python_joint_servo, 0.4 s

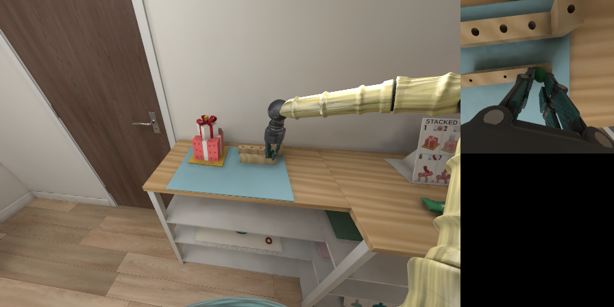R joints 132 46 42 105 -70 -69 -98, 746 -303 85, 7 -5 -100, -61 -79 0, 20. Torso joints 579. Camera 138 -13 544, 81 -11 -58, -13 -99 0
arm.servo_j([2.311, 0.794, 0.735, 1.830, -1.225, -1.210, -1.706])
arm.gripper.move(0.020)
torso.move(0.579)

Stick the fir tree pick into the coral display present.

arm.servo_j([2.371, 0.771, 0.779, 1.793, -1.152, -1.295, -1.711])
arm.gripper.move(0.018)
